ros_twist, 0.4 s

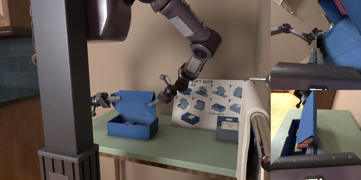R 474 -78 936, 1 82 -57, 100 4 9, 7. L 429 97 966, 13 -98 13, 76 2 -64, 2. Base. Camera -649 -485 1226, 90 40 -17, 40 -92 -3

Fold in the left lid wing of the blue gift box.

right_twist: {linear: {x: 0.000, y: 0.000, z: 0.000}, angular: {x: 0.00, y: 0.00, z: 0.00}}
right_gripper: {position: 0.000}
left_twist: {linear: {x: 0.019, y: 0.000, z: -0.015}, angular: {x: 0.00, y: -0.49, z: 0.00}}
left_gripper: {position: 0.000}
cmd_vel: {linear: {x: 0.000, y: 0.000}, angular: {z: 0.000}}
